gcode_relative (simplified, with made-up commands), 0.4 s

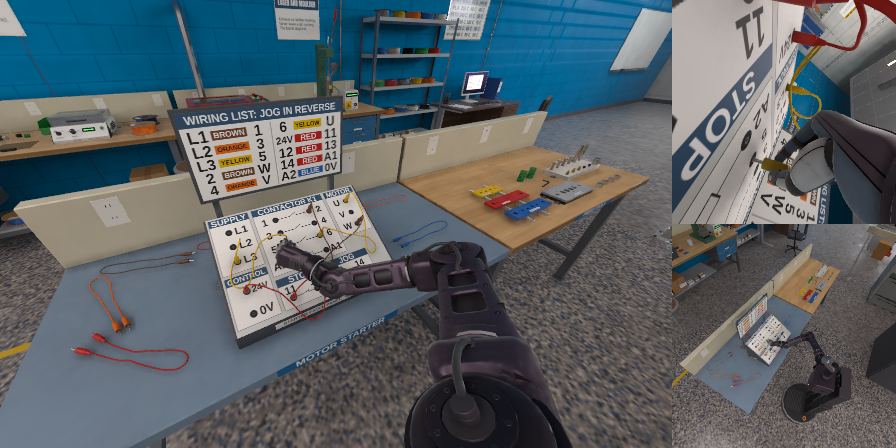R 601 -327 163, 90 -44 -2, 44 88 18, 3, tips 12 27 104, 14 47 106, 6 38 53, -8 36 47, -18 35 43. Base. Head -43 35. Camera 114 -63 608, 60 -56 -58, -69 -73 0

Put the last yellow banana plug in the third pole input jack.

G91 G1 X1.8 Y-0.7 Z-4.1 A0.0 B0.0 C0.0 S0.0
M100 (thumb) 2.2 6.5 -2.7
M100 (index) 1.4 -7.2 -4.0
